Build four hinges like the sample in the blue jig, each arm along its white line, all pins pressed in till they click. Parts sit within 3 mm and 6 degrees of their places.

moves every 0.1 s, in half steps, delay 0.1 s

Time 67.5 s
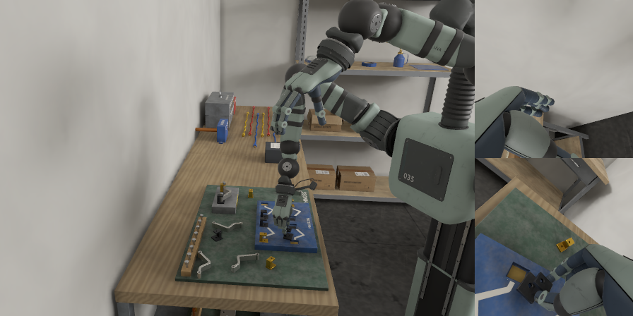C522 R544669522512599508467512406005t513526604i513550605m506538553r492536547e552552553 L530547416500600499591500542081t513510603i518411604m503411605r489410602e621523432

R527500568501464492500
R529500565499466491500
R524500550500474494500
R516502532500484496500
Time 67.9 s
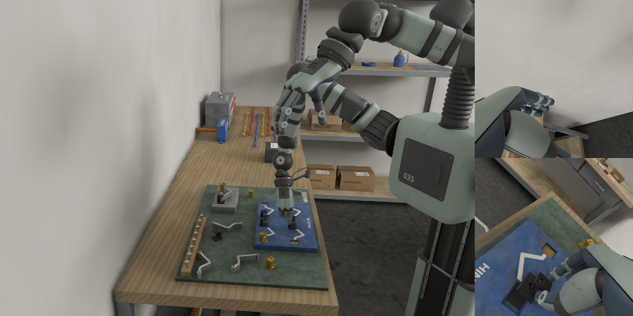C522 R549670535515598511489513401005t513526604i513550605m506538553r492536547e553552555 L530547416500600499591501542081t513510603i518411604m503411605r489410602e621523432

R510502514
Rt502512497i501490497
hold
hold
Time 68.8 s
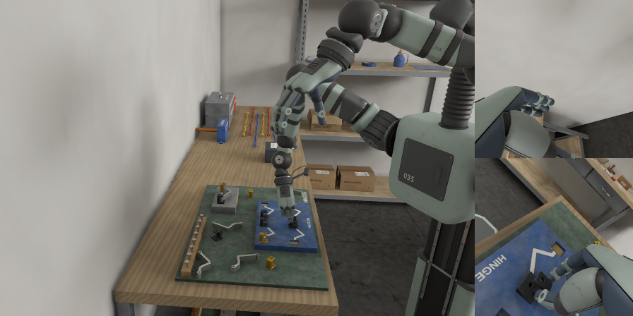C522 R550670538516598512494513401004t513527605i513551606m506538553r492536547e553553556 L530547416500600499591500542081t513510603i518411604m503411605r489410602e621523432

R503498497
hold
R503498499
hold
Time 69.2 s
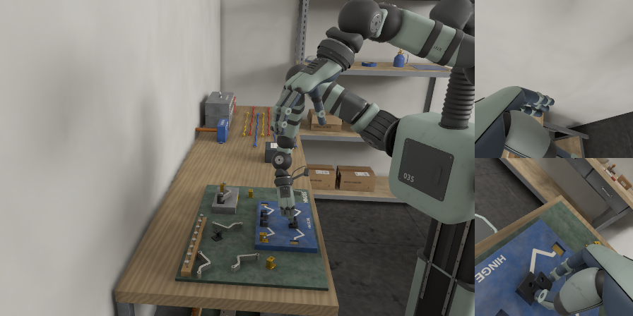C522 R550670537516598512494513401004t513527605i513551606m506538553r492536547e553553556 L530547416500600499591500542081t513510603i518411604m503411605r489410602e621523432

R500502500501498496500
R497504501502498494500
R498504499
R499504497
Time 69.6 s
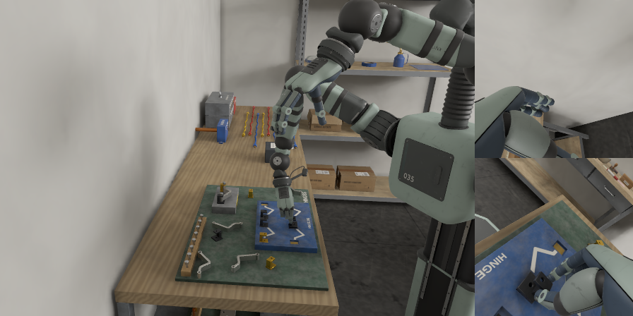C522 R550671538519597513495514401004t513527605i513551606m506538553r492536547e552554555 L530547416500600499591500542081t513510603i518411604m503411605r489410602e621523432

R498502499
R496500499
R498498493
R501500492498500506500
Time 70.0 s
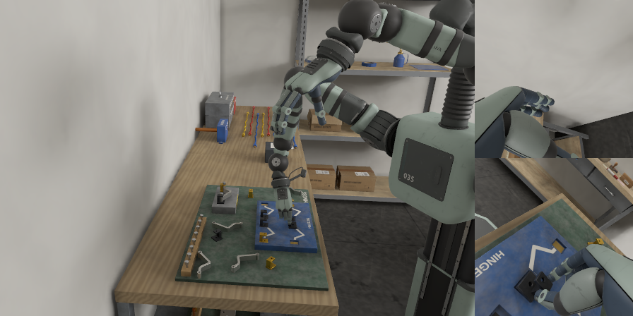C522 R549672537519597513495514401004t513527605i513551606m506538553r492536547e551555555 L530547416500600499591501542081t513510603i518411604m503411605r489410602e621523432

R505502498491500514500
R509502504485500518500
R511504504484500520500
R509504504487500517500t500506498i501494498
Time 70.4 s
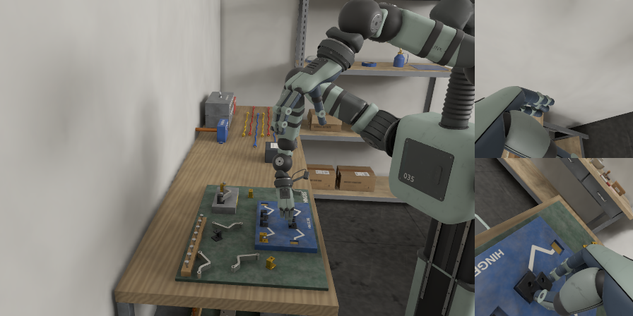C522 R549673537509599505494506400005t514527605i513550605m506538553r492536547e553556559 L530547416500600499591501542081t513510603i518411604m503411605r489410602e621523432

R506500500492500510500t500501500i500499500
R505500498495500507500t500499500i500501500
Ri500501500
R503498499i500501500
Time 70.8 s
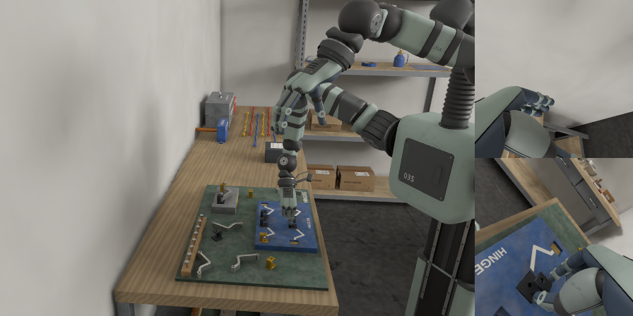C522 R550673538502600500494500400008t513524605i513551606m506538553r492536547e554558564 L530547416500600499591500542081t513510603i518411604m503411605r489410602e621523432

Rt500500499i499502500
Rt500497500i499505500
Rt500494500i500507500m500498503r500499504
Rm500499506
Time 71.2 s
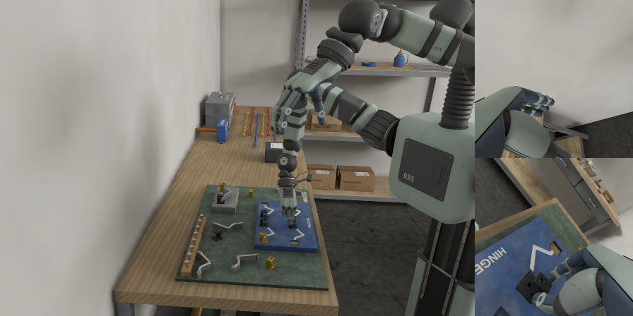C522 R550673538502600500494500400011t513522605i513554606m506538553r492536547e554558565 L530547416500600499591501542081t513510603i518411604m503411605r489410602e621523432

Rt499498500m500500504r500499504
Rt499502500i500500499m500500505r500499505
R503486499t500499500i500502500m500500504
R503472499m500500502
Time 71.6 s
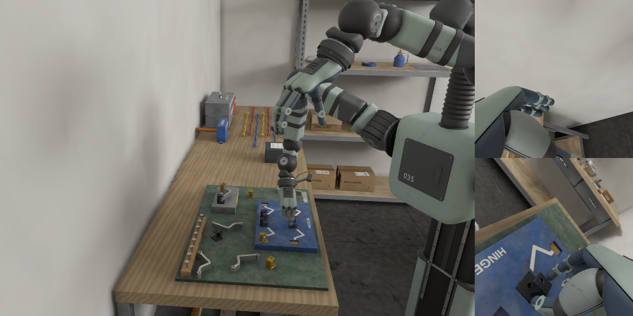C522 R550673538502600500494500400015t513520605i513558605m506536559r492534553e554558565 L530547416500600499591500542081t513510603i518411604m503411605r489410602e621523432

R499462487500494500500m500500502r500500502
R493458474500486500500t500499500
R484470453500478500500
R475488437502470501500
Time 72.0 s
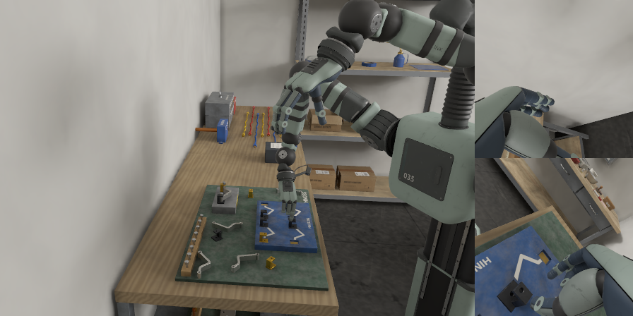C522 R548665532502600500504500400017t513518605i513560606m506536562r492534556e555550558 L530547416500600499591501542081t513510603i518411604m503411605r489410602e621523432

R471498431501464503500
R470500428499462502500
R470498427500462500500
R472496427500464500500
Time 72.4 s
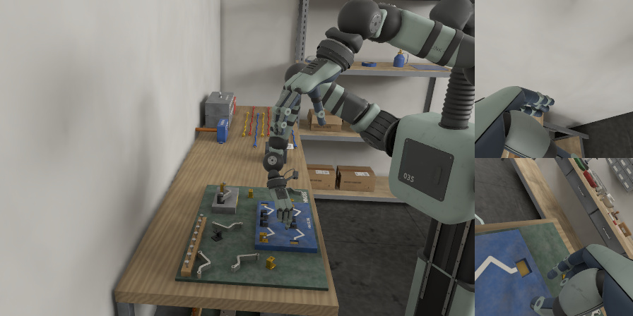C522 R541665518501600500528500404018t513518605i513560606m506536562r492534556e551551548 L529547416500600499591500542081t513510603i518411604m503411605r489410602e621523432

R472496427499464502500
R472498427499464502500
R471500425499464502500
R470502427499464502500
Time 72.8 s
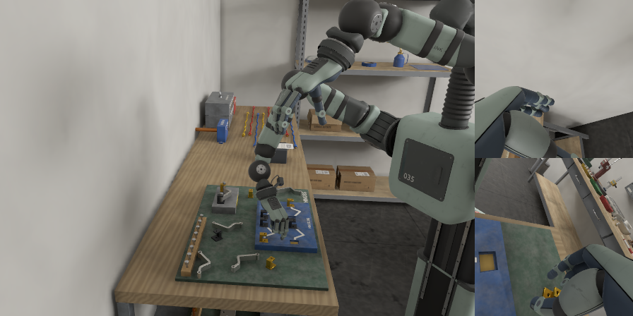C522 R534665500501600500556500417018t513518605i513560606m506536562r492534556e546555531 L530547416500600499591501542081t513510603i518411604m503411605r489410602e621523432

R474514432499466502500
R478528440500470500500
R485530460500480500500
R494524481499490502500
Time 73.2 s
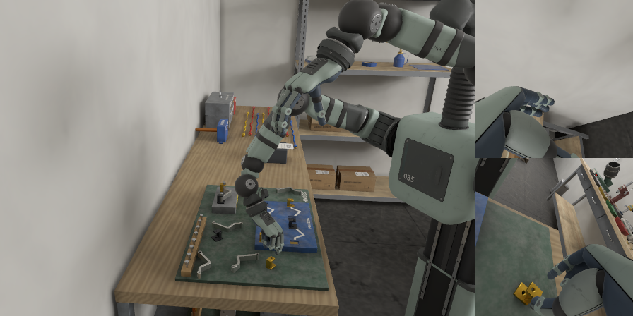C522 R529669488501600500572500431018t513518605i513560606m506536562r492534556e543562523 L530547416500600499591501542081t513510603i518411604m503411605r489410602e621523432

R500514494499496502500
hold
R503498499
hold
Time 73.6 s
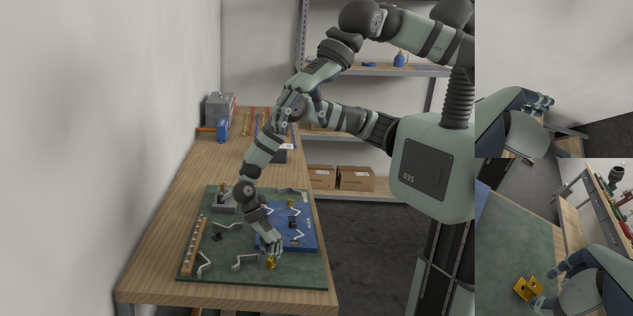C522 R529672487500600500574500433018t513518605i513560606m506536562r492534556e542567520 L530547416500600499591501542081t513510603i518411604m503411605r489410602e621523432

hold
R503502499
R503508499
R503516499
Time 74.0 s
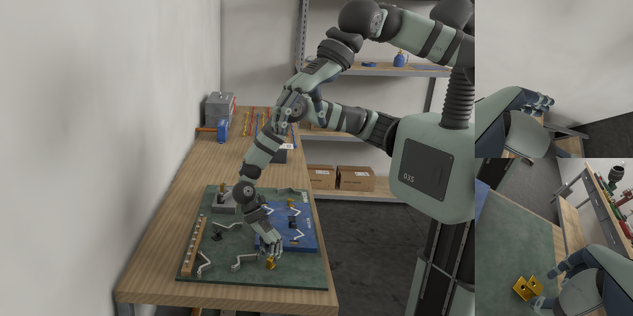C522 R528672487500600500574500433018t513518605i513560606m506536562r492534556e542567520 L530547416500600499591500542081t513510603i518411604m503411605r489410602e621523432

R503520499500498500500t500503500i500498500
R503518499t500506500i500494500
R503512499t500506500
R501504498499500502500t500506500i500494500
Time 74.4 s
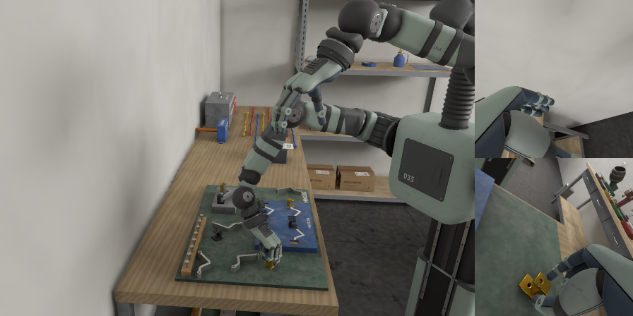C522 R528677487501600500575500433011t513523605i513556606m506536562r492534556e541571520 L530547416500600499591500542081t513510603i518411604m503411605r489410602e621523432

R503500499t499505500i500494500
Rt500502499i500497499
Rt500507498i501493498r500500499
Rt501511497i502490497m500500498r500500497
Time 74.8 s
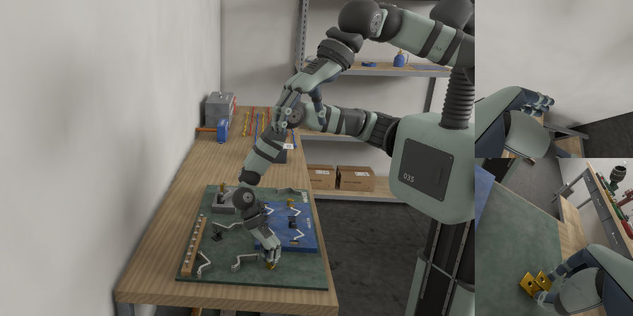C522 R528677487500600500574500433006t513526605i513552605m506536562r492534556e541571520 L530547416500600499591501542081t513510603i518411604m503411605r489410602e621523432

Rt501512496i502489496m500500497
hold
Ri501489496m500500497r500500498
Rt501511497m500500497r500500498
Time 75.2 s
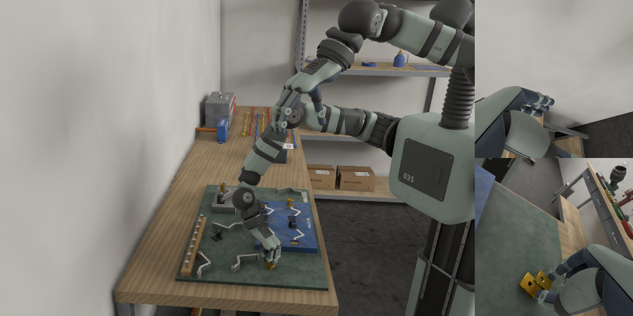C522 R528677487500600500575500433004t513527604i514551605m506536559r492534553e541571520 L530547416500600499591500542081t513510603i518411604m503411605r489410602e621523432

Rr500500498
Rm500500497r500500498
R506486502500502500500
R507470505501506498500m500500497r500500498
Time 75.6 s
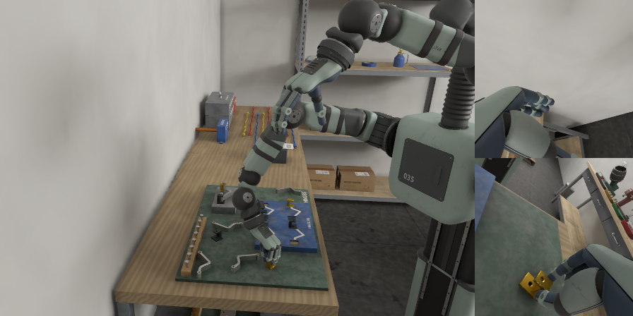C522 R529676487500600500574500433004t513527604i513551605m506536555r492534550e541570520 L530547416500600499591500542081t513510603i518411604m503411605r489410602e621523432

R513456511503514497500
R520450520505522498500
R525462529506528496500m500501499r500501499
R528482532507534494500
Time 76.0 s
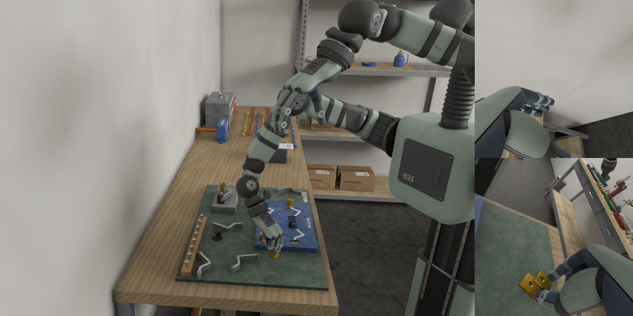C522 R532667491503600503563500422004t513527604i513551605m506537553r492534549e544560524 L530547416500600499591500542081t513510603i518411604m503411605r489410602e621523432

R528494534508536495500e508478535
R527498532510534495500r499501499e509480533
R527500532510534497500e508484529
R528498532510536497500e510484525
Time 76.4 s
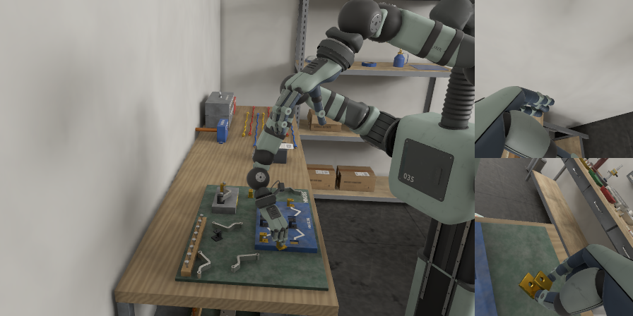C522 R537667498507599508543504410004t513527604i513551605m506537553r491535548e546556530 L530547416500600499591500542081t513510603i518411604m503411605r489410602e621523432

R528498532510534497500
R528498532510534497500
R528498534511534498500
R526500533511534500500
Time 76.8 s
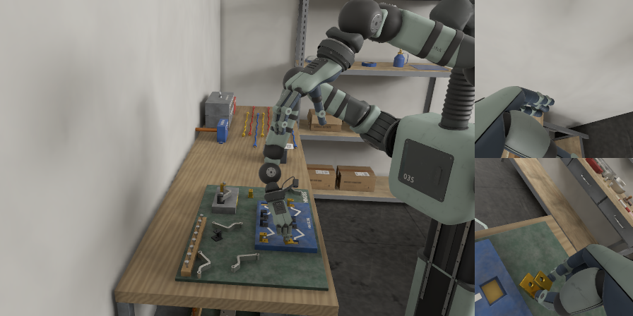C522 R542667506512599512518510402004t513527604i513551605m506537553r491536547e548552536 L530547416500600499591500542081t513510603i518411604m503411605r489410602e621523432

R527504532511534500500
R525508529511530500500
R520512520509522499500
R512514513506514500500
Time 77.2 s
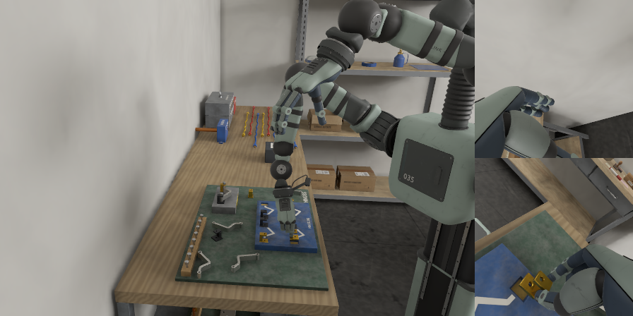C522 R547668513515597517494518402004t513527604i513551605m506537553r491536547e550549540 L530547416500600499591500542081t513510603i518411604m503411605r489410602e621523432

R508510507
R504502501500502500500
hold
hold
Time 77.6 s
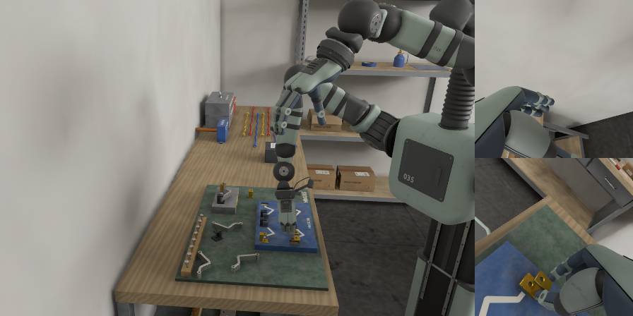C522 R548670514517597518490520403004t513527604i513551605m506537553r491536547e549551540 L529547416500600499591500542081t513510603i518411604m503411605r489410602e621523432

R501502496503502499500
R500506496504502495500
R499508497
R501506498
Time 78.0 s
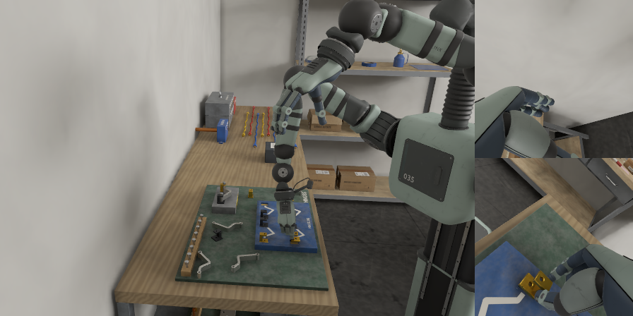C522 R548671514519596519489522403004t513527604i513551605m506537553r491536547e549551539 L530547416500600499591501542081t513510603i518411604m503411605r489410602e621523432

R498502499
R494500498
R498498495
R500500494499500502500
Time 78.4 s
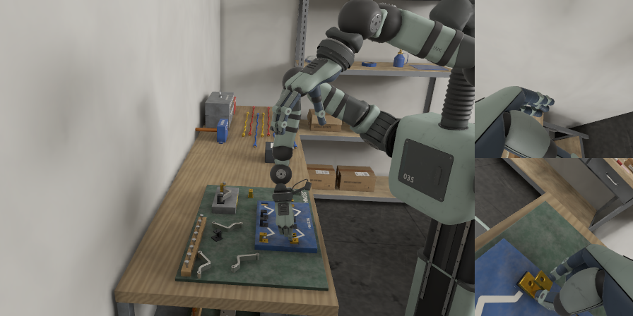C522 R547672513519596519489522403004t513527604i513551605m506537553r491536547e548553539 L530547416500600499591501542081t513510603i518411604m503411605r489410602e621523432

R505502498492500510500
R509502504482500519500
R510502506477500521500
R510502508478500519500t501509498i501492498
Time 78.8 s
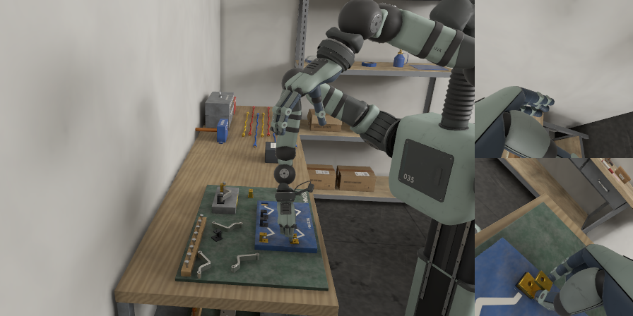C522 R547673513508599509487510401004t513527604i513551605m506537553r491536547e548555547 L530547416500600499591500542081t513510603i518411604m503411605r489410602e621523432

R509500505484500513500t500503499i500497499
R507500503493500508500t500499500i500500499
Ri500500499
R503498497t500499500i500501500
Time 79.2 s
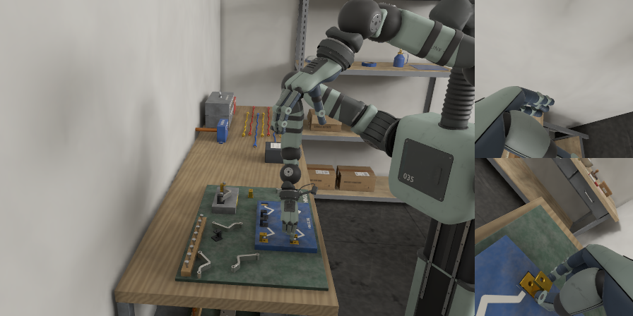C522 R548673514502600501487501401006t512526605i513552605m506537553r491536547e549558553 L530547416500600499591501542081t513510603i518411604m503411605r489410602e621523432

hold
Rt500497500i500503501
Rt501494499i500505500m500500502r500499502
Rt501495500m500500505r500499504
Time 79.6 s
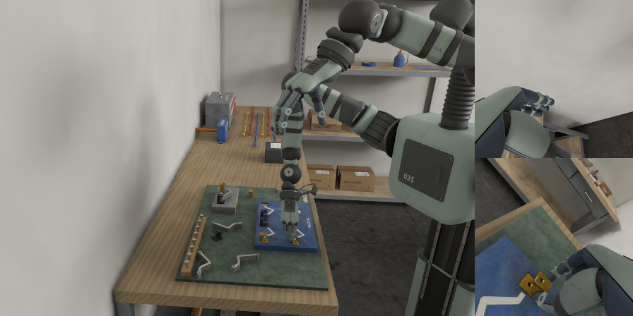C522 R548673514502600501487502401009t512524605i513554605m506537553r491536547e549558553 L530547416500600499591500542081t513510603i518411604m503411605r489410602e621523432

Rt500497500r501498505
R502490501i500502500m499500505r500499505
R501476503498502499500t500498500i500503500m499500505r500500504
R499468513498508499500m500500502r500500503
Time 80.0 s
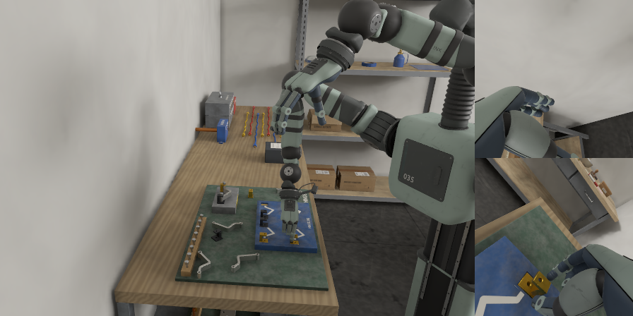C522 R548672514502600501487501401015t513520604i513558605m505537559r491534553e549557553 L530547416500600499591500542081t513510603i518411604m503411605r489410602e621523432

R494470528500514500500m500500502
R487478544502524501500t500499500
R483490560500532500500
R480498569499536502500m500500501
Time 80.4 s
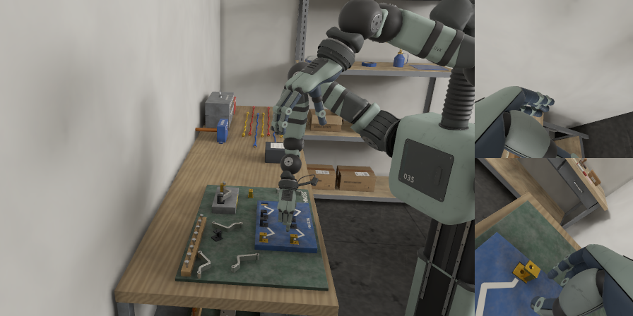C522 R545666522502600501473501404018t513518604i513561605m505537561r492534555e554552557 L530547416500600499591501542081t513510603i518411604m503411605r489410602e621523432

R477500572501538503500m500500501
R477498572502538501500
R478498569500538500500
R477500571500538500500
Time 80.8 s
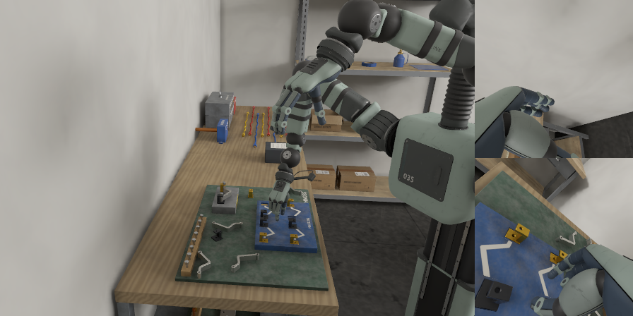C522 R539666540502600500444501417018t513518604i513561605m505537562r492534555e560552567 L530547416500600499591500542081t513510603i518411604m503411605r489410602e620523432

R479500571502538501500
R479498573501538503500
R479498571501538503500
R477498571500538500500
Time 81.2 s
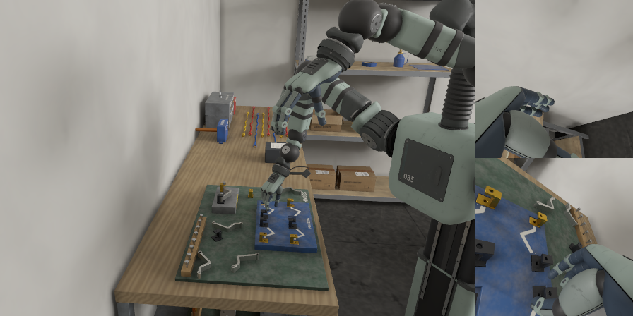C522 R534666554501600500425501434018t513518604i513561605m505537562r492534555e563552571 L530547416500600499591500542081t513510603i518411604m503411605r489410602e620523432

R478500569500536500500
R478498569501538503500
R477498571501538503500e511506517
R477498572500538500500e511508517
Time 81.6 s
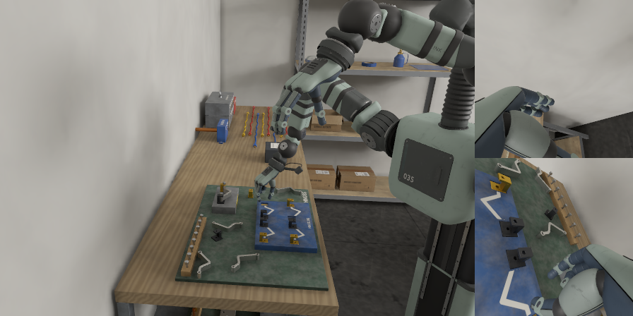C522 R528666571500600500408500462018t513518604i513561605m505537562r492534555e566554576 L530547416500600499591500542081t513510603i518411604m503411605r489410602e620523432

R477498571500538500500e499508504
R479500571502538501500e489510496
R478498569502538501500
R478502569500536500500
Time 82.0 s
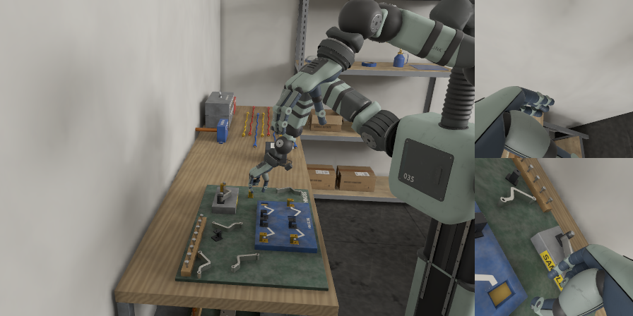C522 R523667585500600500401500486018t513518604i513561605m505537562r492534555e565555576 L530547416500600499591501542081t513510603i518411604m503411605r489410602e620523432

R481510568499536502500
R485516556501530503500
R490520537502520501500
R495516519500512500500
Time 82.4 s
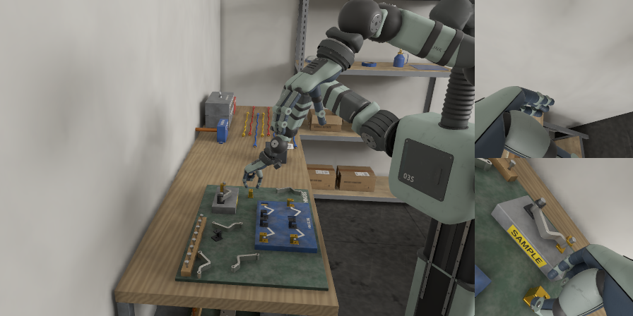C522 R518669599499600500400499510018t513518604i513561605m505537562r492534555e566559579 L530547416500600499591501542081t513510603i518411604m503411605r489410602e621523432

R500506506
hold
hold
hold
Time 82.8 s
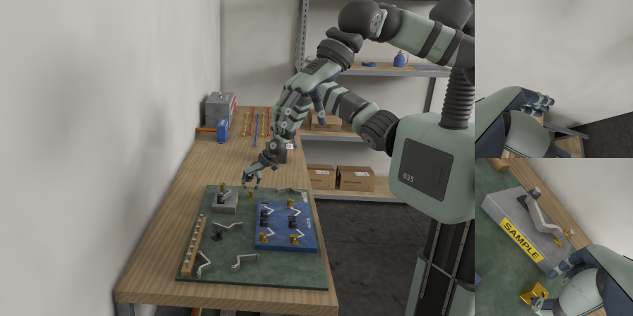C522 R517671600499600500401500513018t513518604i513561605m505537562r492534555e566561580 L530547416500600499591500542081t513510603i518411604m503411605r489410602e621523432

hold
R503504499
R503510499502498501500
R503516499
R503520499503498499500t500501500
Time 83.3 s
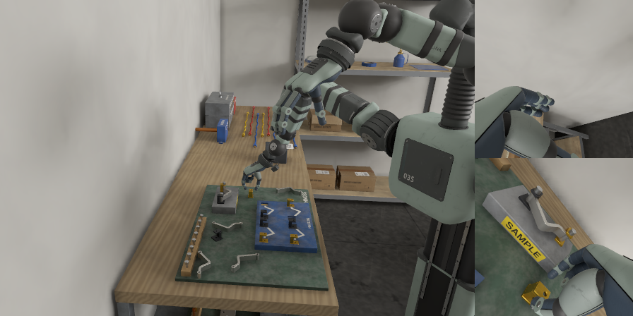C522 R517673600499600500401499513018t513518604i513561605m505537562r492534555e565562581 L530547416500600499591501542081t513510603i518411604m503411605r489410602e621523432

R503518499501496498500t500505500i500496500
R501510498t500508500i500493500
Rt500510500i500490500
Rt500503500i500498500
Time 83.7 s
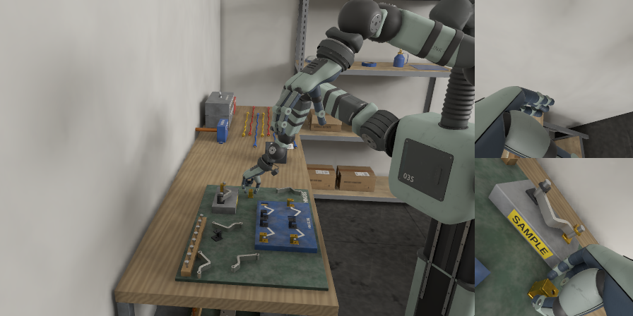C522 R517677600500600501401500511011t513523604i513556605m505537562r492534555e565566582 L530547416500600499591500542081t513510603i518411604m503411605r489410602e621523432

Rt500506498i500495498m500500498r500500498
R503498499t500509497i501492497m500500497
Rr500500497
Rt501508498i501492498m500500497
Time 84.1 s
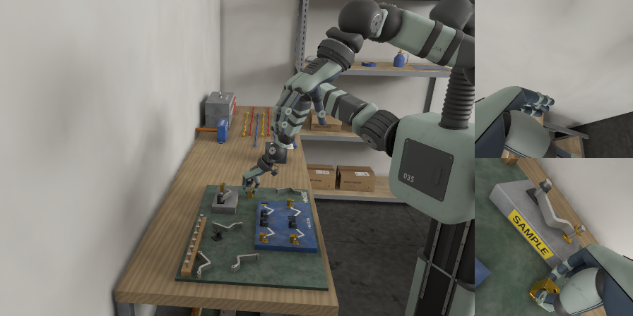C522 R517677600500600501401500511004t513528604i513552604m505537560r492534554e565566582 L530547416500600499591500542081t513510603i518411604m503411605r489410602e621523432

Rt501509497r500500498
Rm500500497r500500498
Ri501492498r500500498
hold
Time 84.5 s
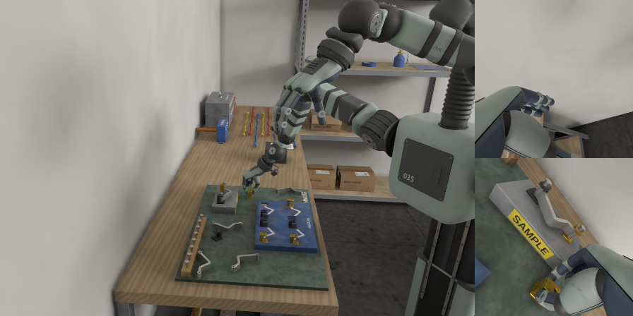C522 R517677600500600501401500511004t513528604i513552604m505537557r492534551e565566582 L530547416500600499591500542081t513510603i518411604m503411605r489410602e621523432

R503496499t501508498m500500498r500501498
R504482495499506502500
R507468492499512502500
R509460488497520503500t501510497i502491497m500500498r500501498
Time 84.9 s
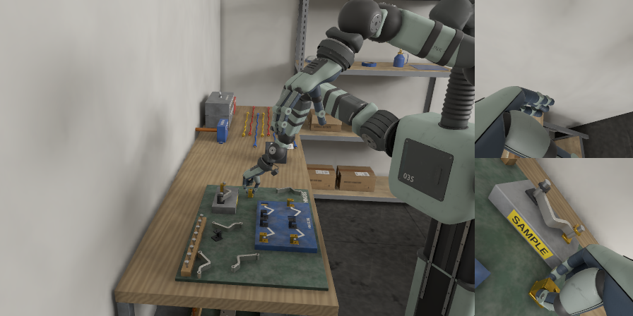C522 R517675600500600500401500513004t513528604i513552605m505537555r492535549e565565582 L530547416500600499591500542081t513510603i518411604m503411605r489410602e621523432

R510460485497530503500
R513474482497536503500
R514490480495538502500
R512498481493538502500e503490497
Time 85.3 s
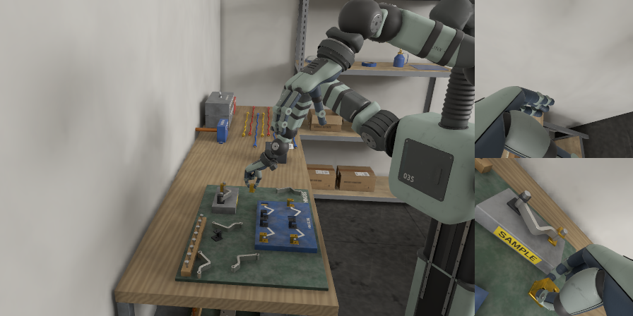C522 R519668597497600498406498533004t513528604i514552605m506537553r492535547e565556577 L530547416500600499591500542081t513510603i518411604m503411605r489410602e621523432

R511498483494538504500
R512498481494538504500
R512498479493538502500
R512498479494538500500
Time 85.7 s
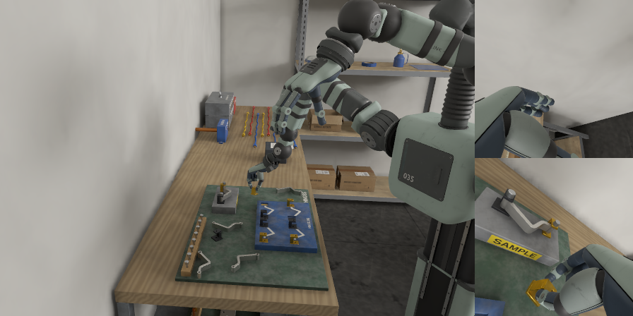C522 R521668593494600495419498559004t513528604i514552605m505537553r492535547e566554576 L530547416500600499591500542081t513510603i518411604m503411605r489410602e621523432

R513498482493538502500
R513498482491540501500
R513498482492538499500
R513498482492538499500
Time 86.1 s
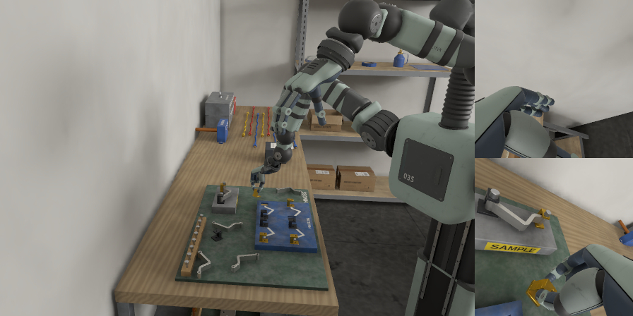C522 R523669588491599490442503582004t513528604i514552605m505537553r492535547e564554574 L530547416500600499591500542081t513510603i518411604m503411605r489410602e621523432

R512496481491538501500
R512496481491538501500e493510497
R514498480492540499500
R514498480490538498500
